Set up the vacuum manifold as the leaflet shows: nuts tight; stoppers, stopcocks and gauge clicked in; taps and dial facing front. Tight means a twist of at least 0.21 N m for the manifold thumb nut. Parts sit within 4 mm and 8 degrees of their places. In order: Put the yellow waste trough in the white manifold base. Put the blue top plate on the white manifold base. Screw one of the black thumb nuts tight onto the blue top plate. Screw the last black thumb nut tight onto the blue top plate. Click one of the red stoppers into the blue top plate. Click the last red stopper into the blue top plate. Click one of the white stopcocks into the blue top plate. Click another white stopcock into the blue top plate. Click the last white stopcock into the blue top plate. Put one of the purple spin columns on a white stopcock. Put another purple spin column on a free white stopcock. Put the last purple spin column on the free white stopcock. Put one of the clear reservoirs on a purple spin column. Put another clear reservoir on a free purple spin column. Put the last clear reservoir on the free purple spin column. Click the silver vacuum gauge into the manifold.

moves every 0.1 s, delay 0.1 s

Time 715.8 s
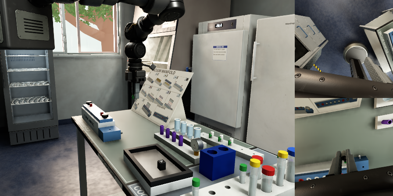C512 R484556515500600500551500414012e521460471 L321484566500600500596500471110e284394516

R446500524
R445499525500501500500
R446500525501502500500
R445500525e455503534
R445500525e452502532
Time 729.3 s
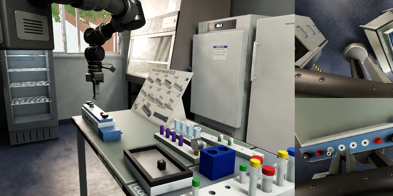C512 R437562530500600499546500411012e483467501 L320484566500600500596500471110e284394516

R500513500
R501505499
hold
hold
hold
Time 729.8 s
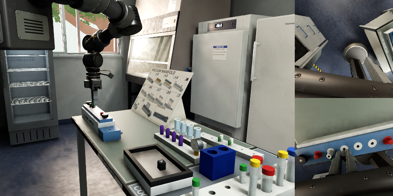C512 R435568531500600500546500411012e481471502 L321484566500600500596500471110e284394516

R500503500500497500500
R500506499500494500500
R500505499500495500500
hold
R500500500
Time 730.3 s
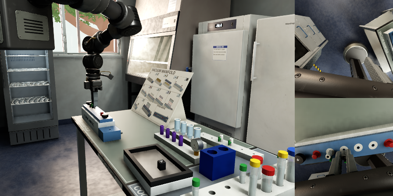C512 R435570531500600500551500414012e481472502 L321484566500600500596500471110e284394516

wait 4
R501501499
R501503499
R500505500
R500507500
R500508500
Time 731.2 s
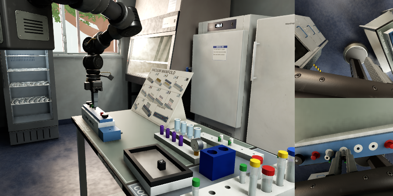C512 R436571531500600500551500414012e481473502 L320484566500600500596500471110e284394516

R500508500
R500506500
R500504500
hold
hold
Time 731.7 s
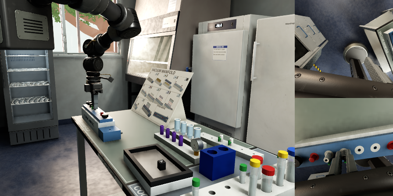C512 R435573531500600500551500414012e480475502 L320483566500600500596500471110e284394516

R500502500
R500499500
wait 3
R500500500
R500501500
hold
R500501500500500500514
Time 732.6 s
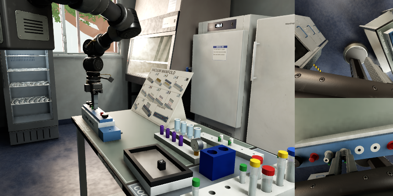C512 R435573531500600500551500414012e480475502 L320483566500600500596500471110e284394516

hold
hold
hold
R500498500
R500487500
R502476499
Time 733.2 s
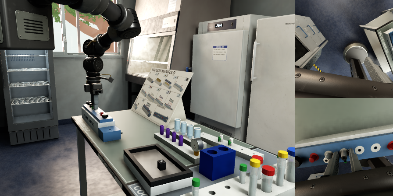C512 R435573531500600500551500414026e480475502 L320484566500600500596500471110e284394516

R514469493
R529469485500499500500
R544479478
R552491474
R556499472499499500500e547493468
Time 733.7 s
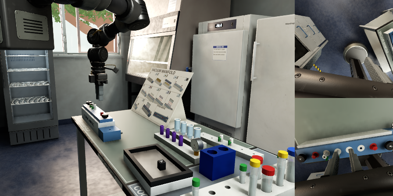C512 R445561526500600501552501415026e492466497 L320484566500600500596500471110e284394516

R555500472e545493465
R554500472e543493462
R555501472e541495459
R555500472500499500500
R555500471500499500504
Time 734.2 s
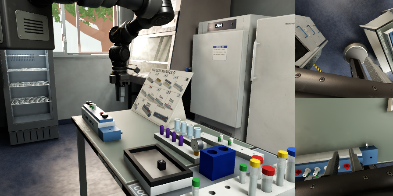C512 R472560512500600500553500415026e514463479 L320484566500600500596500471110e284394516

R555500472
R555500472500499500497
R555500472
R555500472e521494454
R555500472e517493457
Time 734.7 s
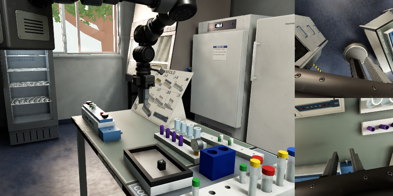C512 R499560499499600500554501416028e530461455 L321484566500600500596500471110e284394516

R555500473
R555500472500499499500
R554500472
R555500472500499500504
R555499472
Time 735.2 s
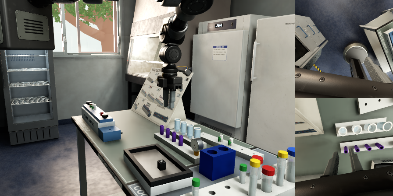C512 R526561485500600500555500417027e537459434 L321484566500600500596500471110e284394516

R555499473
R554500473500499499500
R555501473
R553504473e501498492
R549512475e501503501
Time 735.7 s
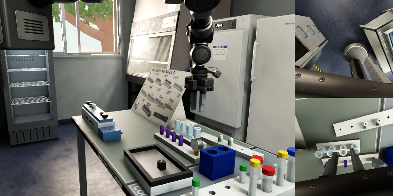C512 R553561471500600500556501417031e538460421 L321484566500600500596500471110e284394516

R542522479500500499503
R531533484
R520538490500499499500
R509534495500499500495
R503526498
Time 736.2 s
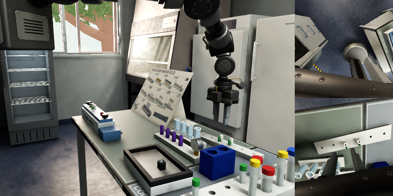C512 R572572462500600500557500418034e538465425 L321483566500600500596500471110e284394516

R500514500
hold
hold
hold
hold
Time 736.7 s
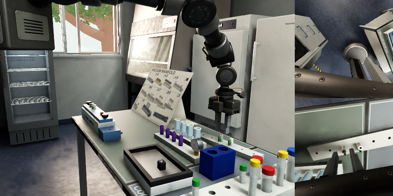C512 R573579461500600500557500418029e537469428 L320484566500600500596500471110e284394516

hold
hold
R500508500
R500516500
R499521500
R500518500
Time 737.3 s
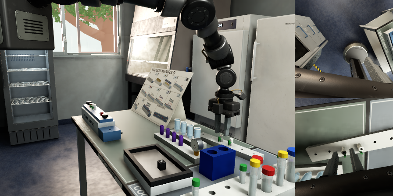C512 R572582461500600500557500418029e536472430 L320484566500600500596500471110e284394516

R500511500
hold
R500500500
R500499500500500500478
R500500500
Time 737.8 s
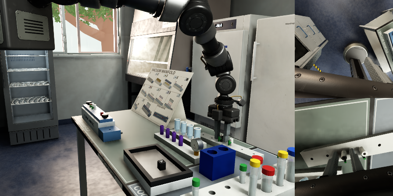C512 R572587461500600500557500418029e535475432 L321484566500600500596500471110e284394516

hold
hold
hold
hold
R500488500
R499474501
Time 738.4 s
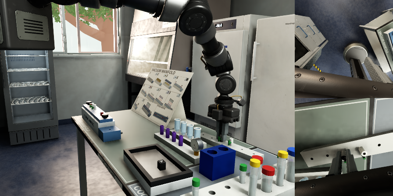C512 R573587461500600500557500418012e535475432 L320484566500600500596500471110e284394516

R498457501
R493448502500501500500
R483446507
R471451512
R460464518499501500500
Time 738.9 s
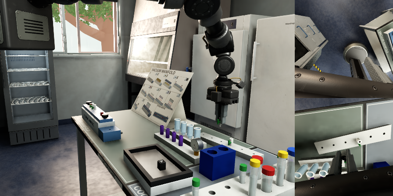C512 R570567463500600501556500417012e538463422 L321484566500600500596500471110e285394516

R452477521
R447489525499501501500
R444496526500501501500
R444500525500502501500
R443500525
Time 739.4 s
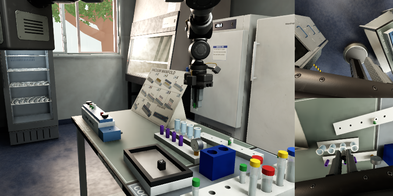C512 R547556473501600500555500417012e538459420 L321484566500600500596500471110e285394516

R444500525500502501500
R444500525
R444500525500501500500e493501539
R444500525500501500500e491498542
R445500525500502500500
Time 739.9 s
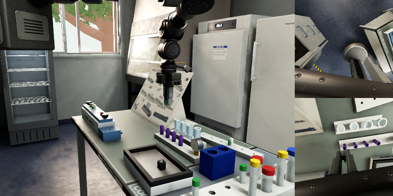C512 R519556486500600500553500415012e537460435 L321483566500600500596500471110e284394516

R444500525
R444499525500501501500
R444500526500501501500
R444500525500502500500
R444500525500502500500e469504551
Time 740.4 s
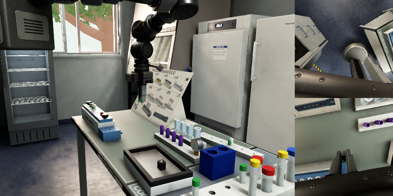C512 R492556498500600500551500414012e529461458 L321484566500600500596500471110e285394516

R444500525e467501549
R444500526500501501500
R445500525e459499546
R445499525500502500500e456493544
R445501524e452494542
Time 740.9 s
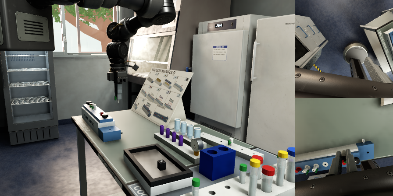C512 R465557511500600500548500412012e512463482 L320484566500600500596500471110e285394516

R447505523
R456514520500501500500
R468526514
R483528508
R493523503
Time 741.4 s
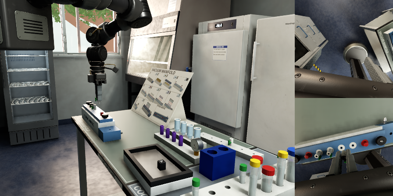C512 R442562521500600499546499411012e490466498 L320484566500600500596500471110e285394516

R499513501
hold
hold
hold
R500500499
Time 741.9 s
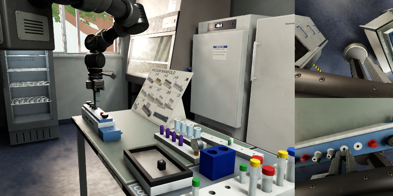C512 R440568522500600500546500411012e488470499 L321484566500600500596500471110e285394516

R500502499500498500500
R500505499500494500500
R500505499500493500500
R500503500
hold
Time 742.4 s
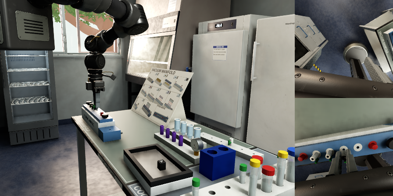C512 R440569522500600500552499414012e487471499 L321484566500600500596500471110e284394516

hold
hold
hold
hold
R500500499
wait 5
R500503500
R500505500
R500507500
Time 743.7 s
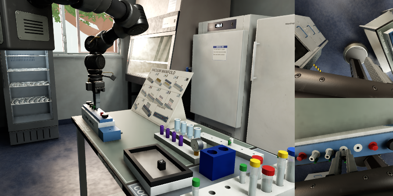C512 R440570522500600500552500415012e488471499 L320484566500600500596500471110e284394516

R500507500
R500508499
R500507499
hold
R500504499500500500500
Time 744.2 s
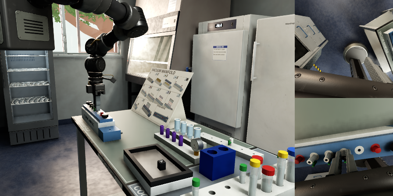C512 R440573522500600500552500415012e487473498 L320484566500600500596500471110e284394516

hold
hold
R500502499
R500499499
hold
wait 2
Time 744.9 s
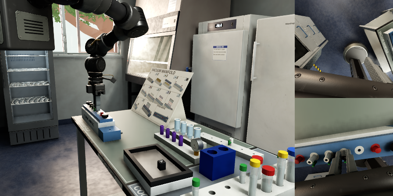C512 R440573522500600500552500415012e487474498 L321484566500600500596500471110e284394516

R500500499
R500501499
hold
R500501499500500500515
R500501499500500500514
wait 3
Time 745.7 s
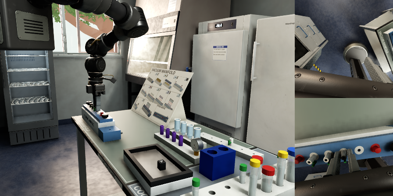C512 R440573522500600500552500415026e487474498 L320484566500600500596500471110e284394516

hold
R500498500
R500487500
R503475499
R515468493
R530470485e532474484
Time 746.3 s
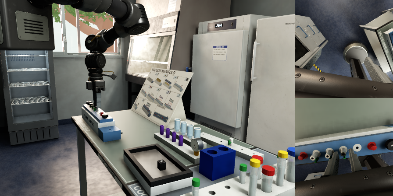C512 R441567521500600500552500415026e489471498 L320484566500600500596500471110e284394516

R545480478e541481475
R552492474499499500500e545487468
R555500472
R556500472500499500500
R556500472
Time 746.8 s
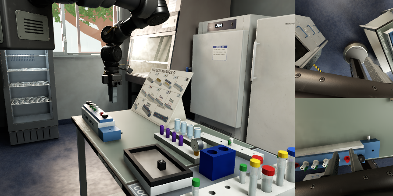C512 R464560510500600500553500415026e508462486 L321484566500600500596500471110e284394516

R555500472
R555500471
R556500471500499500504e531493450
R556500472
R555500473
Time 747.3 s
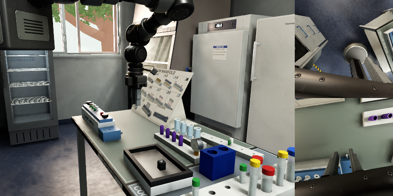C512 R491560496500600500554500416029e527461461 L321484566500600500596500471110e284394516

R555500472
R556500472
R556500472499499500500
R556500472e509496458
R556500472500499499503e507496461
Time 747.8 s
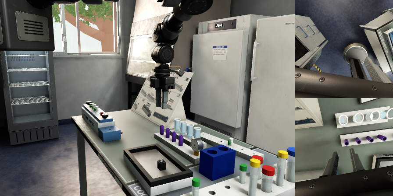C512 R518560482499600500555500416030e536459436 L321483566500600500596500471110e285395516

R556500472e505497464
R555500472500500499495
R555499472500500500500
R556500472500499500500
R556500472
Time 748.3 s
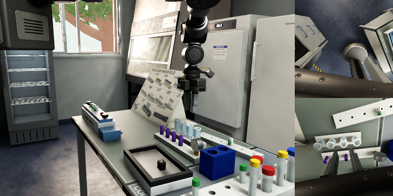C512 R546560469499600500555500417028e538458419 L320484566500600500596500471110e284394516

R555501472
R554503473
R550511475
R543521479500499499500
R531532485
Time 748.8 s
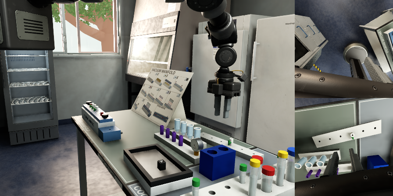C512 R572563456499600500556501417028e538460415 L320483566500600500596500471110e284394516

R520539491
R510535496
R503526498
R500514500
hold
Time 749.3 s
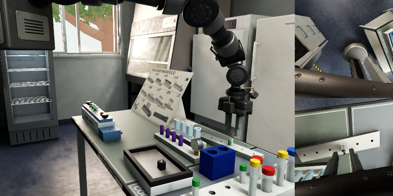C512 R579578452500600500557500418028e537469424 L321484566500600500596500471110e284394516

hold
hold
hold
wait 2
R499500501
hold
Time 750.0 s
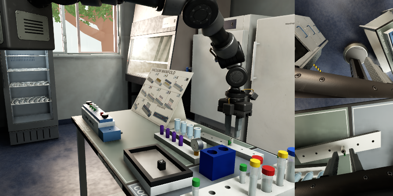C512 R579579452500600500557500418028e537470424 L321484566500600500596500471110e284394516

hold
hold
R500508500
R500517500
R500521500
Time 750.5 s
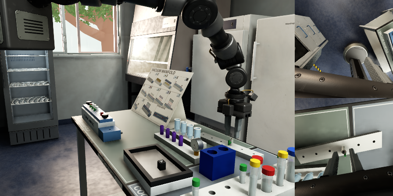C512 R579581452500600500557500418028e537471425 L320484566500600500596500471110e284394516

R500518500
R500511500
hold
hold
R500499500500500500479
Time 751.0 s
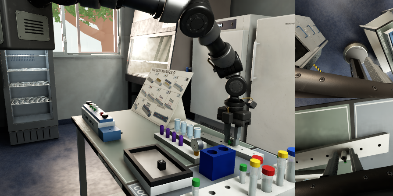C512 R579587452500600500557500418028e536477428 L321484566500600500596500471110e284394516

R500500500
hold
hold
hold
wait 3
R500487500
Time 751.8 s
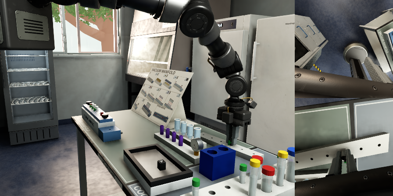C512 R579587452500600500557500418012e535477428 L321484566500600500596500471110e284394516

R500473500
R497456501
R492448503
R482446507
R471451512499501500500
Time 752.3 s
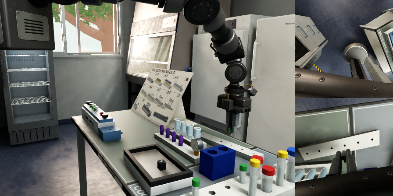C512 R578572453500600500557500418012e538466421 L321484566500600500596500471110e285394516

R459464518
R450477523500502501500
R445489525
R444496525500502501500
R443500525e501497515
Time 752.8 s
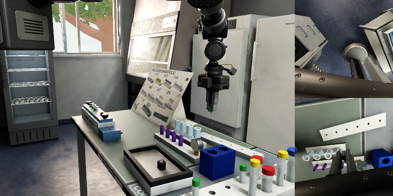C512 R558556462501600500555500417012e538459411 L320484566500600500596500471110e285394516

R443501525e501496520
R443500526500501501500
R443500525500502501500
R443499526
R443500525500502500500
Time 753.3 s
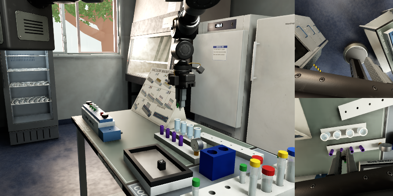C512 R531556474500600500553500415012e538458421 L321484566500600500596500471110e284394516

R444500525
R443500525e490500549
R444500525500501501500
R444500525500502501500
R443500525
